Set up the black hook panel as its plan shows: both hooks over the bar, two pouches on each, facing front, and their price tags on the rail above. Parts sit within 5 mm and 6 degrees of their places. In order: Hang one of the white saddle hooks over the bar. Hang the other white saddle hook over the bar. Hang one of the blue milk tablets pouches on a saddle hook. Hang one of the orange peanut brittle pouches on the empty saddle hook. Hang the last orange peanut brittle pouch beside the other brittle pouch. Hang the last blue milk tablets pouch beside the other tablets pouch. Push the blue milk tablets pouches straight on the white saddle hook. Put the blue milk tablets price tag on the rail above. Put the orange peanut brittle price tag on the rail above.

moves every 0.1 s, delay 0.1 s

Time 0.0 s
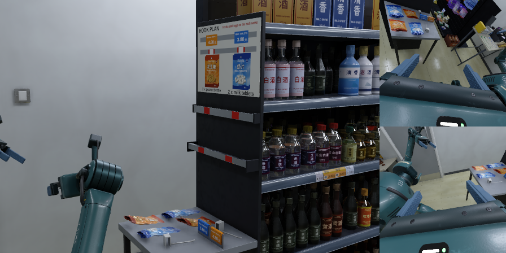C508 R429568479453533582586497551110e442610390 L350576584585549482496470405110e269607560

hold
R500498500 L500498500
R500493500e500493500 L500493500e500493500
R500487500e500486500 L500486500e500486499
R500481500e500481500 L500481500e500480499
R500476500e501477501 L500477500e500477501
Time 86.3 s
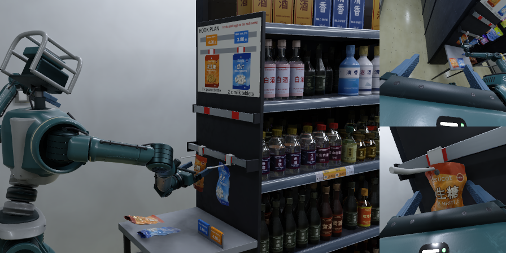C508 R509604673570476568570500428110e473572574 L343540726587549500517470406110e269571686

hold
hold
hold
hold
hold
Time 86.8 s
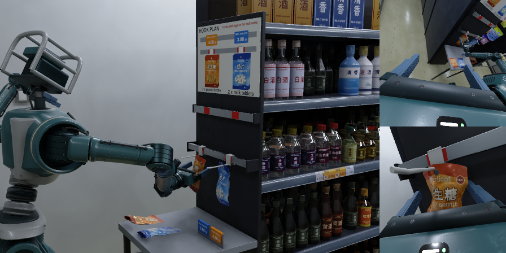C508 R509604673570476568570500428110e473572574 L343540726587549500517470406110e269571686

hold
hold
hold
hold
hold
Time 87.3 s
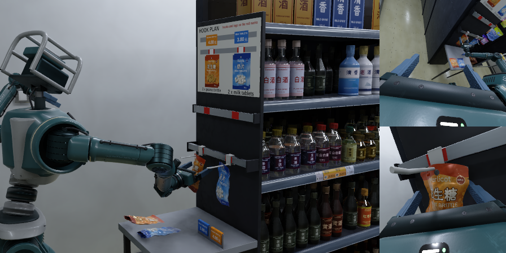C508 R509604673570476568570500428110e473572574 L343540726587549500517470406110e269571686

hold
hold
hold
hold
hold
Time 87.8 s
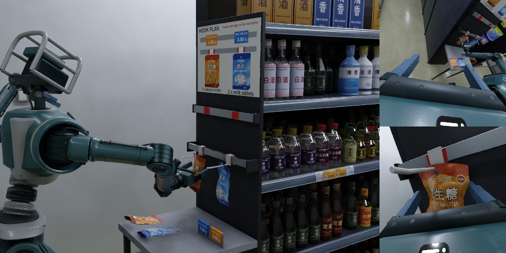C508 R509604673570476568570500428110e473572574 L343540726587549500517470406110e269571686

hold
R492501493
R484502485
R479502479e503498485
R476502477e503496484
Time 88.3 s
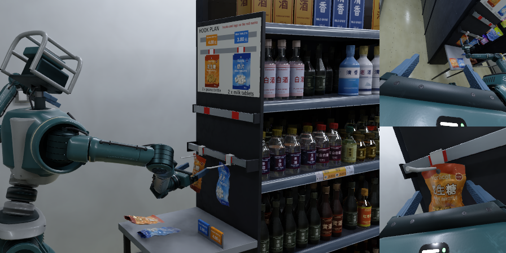C508 R503604667570477568570500428110e473572570 L343540726587549500517470406110e269571686

R477502478499500501500
R480502480498500502500
R482504485495501506500
R483507489492502510500
R481510490491502512500
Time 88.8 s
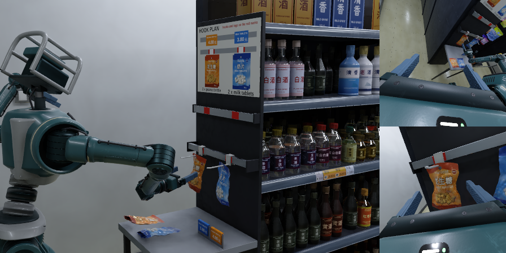C508 R492606657573489568568501427110e474570562 L343540726587549500517470406110e269571686

R477513491490502513500e501493497
R475514492489502514500e501492501
R473515494489502514500
R473517495489503514500
R473518496489502515500
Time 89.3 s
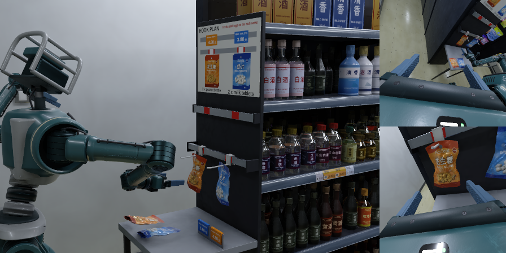C508 R478614653574522564565503424110e475568562 L343540726587549500517470406110e269571686

R475518497489502514500
R477518498490502513500
R481514499492502510500
R486510499494501507500
R487510499495501507500
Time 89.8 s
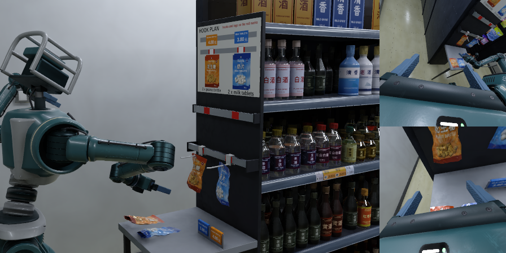C508 R466623652569547555561503421110e474569568 L343540726587549500517470406110e269571686

R486512499494502509500
R482516500491502511500
R479520500490502513500e497502516
R479522500489502514500e497503515
R481521500489502514500
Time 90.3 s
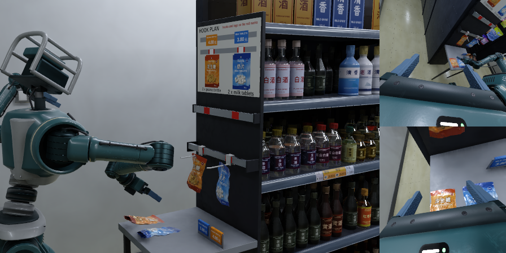C508 R456632651558569543557503418110e473571574 L343540726587549500517470406110e269572686

R483521500489502515500
R485520501489502515500
R489518501490502513500
R492516501492502511500
R498515501494502508500
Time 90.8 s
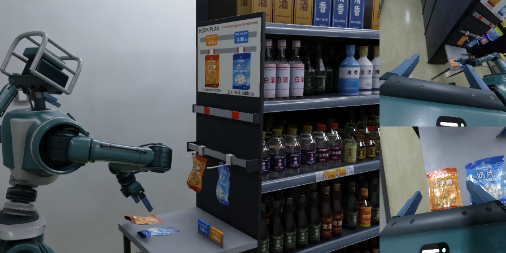C508 R449643652539588525553501415110e471574579 L343540726587549500517470406110e269571686

R501514501496501505500
R501509500
hold
hold
hold
hold
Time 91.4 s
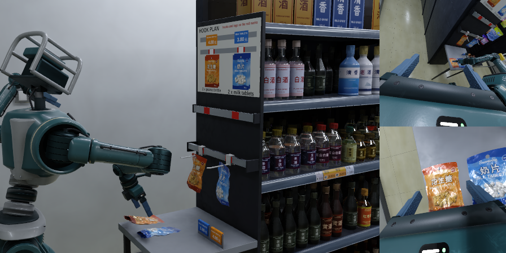C508 R449647652535591522553500415110e471576580 L343540726587549500517470406110e269572686

R502508503500501500500
R504517506500503500500
R505522506
R506521504
R504518502
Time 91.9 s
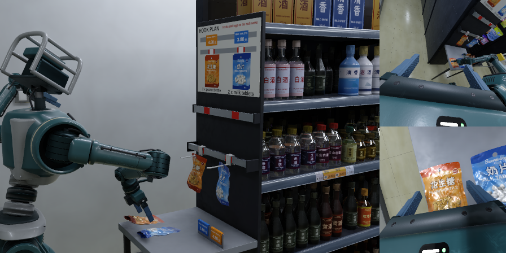C508 R452655654536591521550500414110e469581581 L343540726587549500517470406110e269572686

R503515502
R502509501
hold
R500501500500501500500
R500501500500501500460
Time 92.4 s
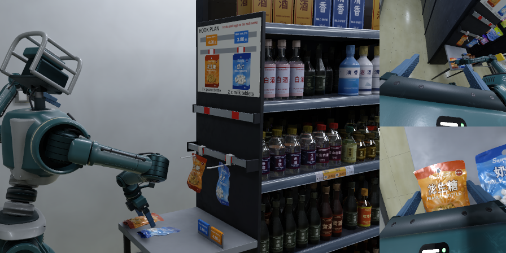C508 R452659655536591521550500413110e468583582 L343540726587549500517470406110e269571686

R501501500500500500460
R501501500500500500460
R500501500500500500490
R500501500500500500490
R500501500500500500490
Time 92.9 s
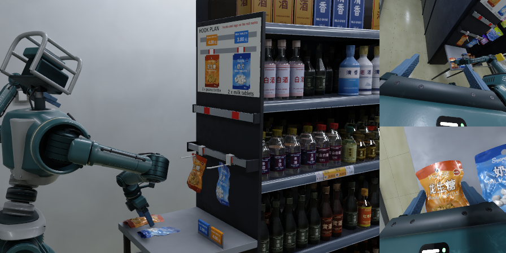C508 R452659655536591521550500413083e468583582 L343540726587549500517470406110e269572686

R500501500500500500490
R500501500500500500490
R501501500500500500490
R501501500500500500490
R501501500500500500490
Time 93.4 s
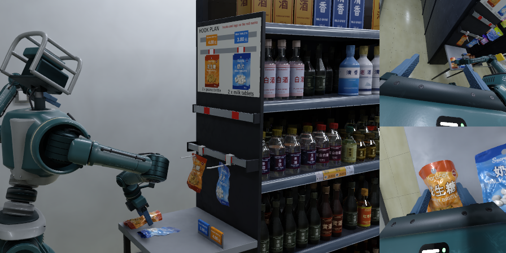C508 R452659655536591521550500413059e468583582 L343540726587549500517470406110e269572686

R501501500500500500490
R501501500500500500490
hold
R500501500500500500497
hold
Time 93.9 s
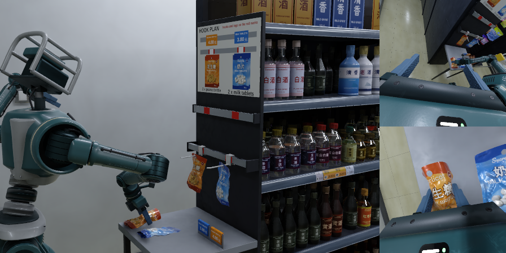C508 R452659655536591521550500413043e468583582 L343540726587549500517470406110e269572686

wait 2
R501492500501500498500
R502482500502500496500
R504475501504501492500
R506473500507501488500
R509471499508500485500
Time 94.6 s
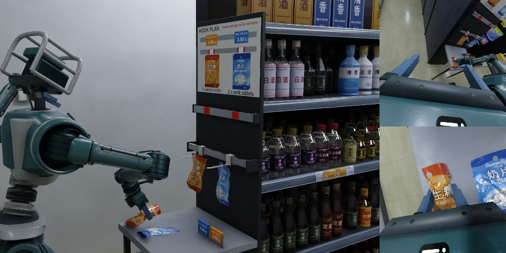C508 R454651655544586525549500413043e470579581 L343540726587549500517470406110e269572686

R512470497508500484500
R514470497508501484500
R515471496509501484500
R517472496509501483500
R519473496508501483500
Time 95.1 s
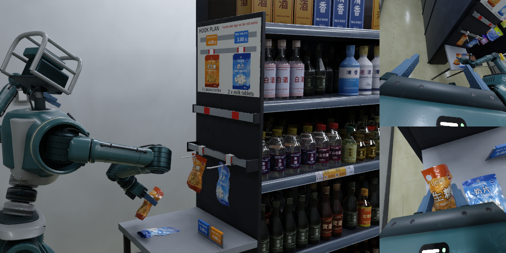C508 R461635653568564537549500413043e471574579 L343540726587549500517470406110e269572686

R520474496508501484500
R520475497509500484500e503488496
R520476497509501484500
R519478498508501485500
R516483499506500488500
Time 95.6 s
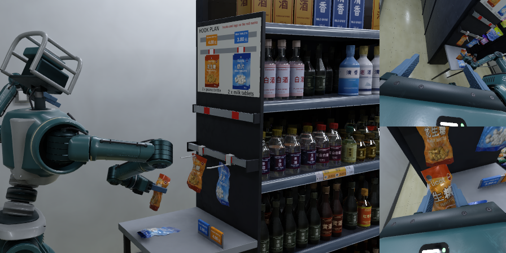C508 R472621651583533544547500412043e473569577 L343540726587549500517470406110e269571686

R513488499505500491500
R512489499504501492500
R513488500505501491500
R517485501507501488500e501502496
R520483501508501485500e501509492
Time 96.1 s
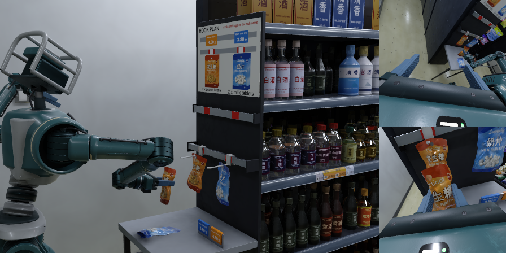C508 R480613651588512546547500412043e473568575 L343540726587549500517470406110e269571686

R519484503507500485500e500512492
R517487504507500487500e499514494
R515490506505500491500e499512494
R512493506503500495500e499511494
R507496503e499507496
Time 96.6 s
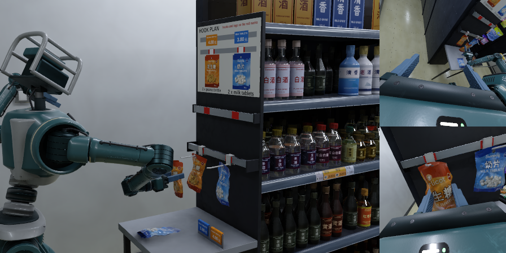C508 R489606653588486546546500411043e473574572 L343540726587549500517470406110e269571686

R502499501500500499500
hold
hold
hold
hold
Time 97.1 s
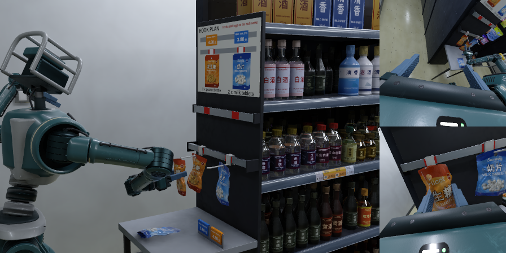C508 R491605654588485545546500411043e473575571 L343540726587549500517470406110e269571686

hold
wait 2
R504496505
R509492511
R512490513
R512492512
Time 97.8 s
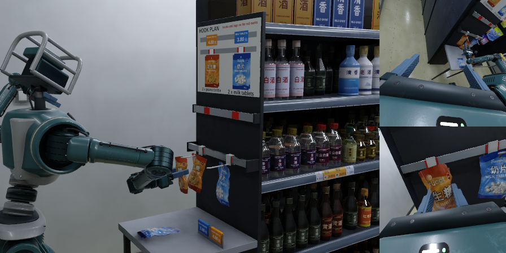C508 R494602658588485545546500411043e473574573 L343540726587549500517470406110e269571686

R511496509
R510500506
R510501506500499500500
R511502507501498500500
R511501508501496499500
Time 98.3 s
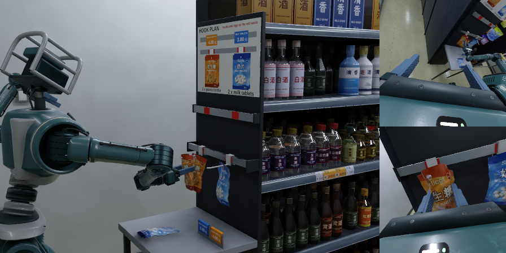C508 R500602662587484546547501412043e473573574 L343540726587549500517470406110e269571686

R510501509501494498500
R509499508501492497500
R508499508502491497500
R508499508502491498500
R508499508502491498500e501496499
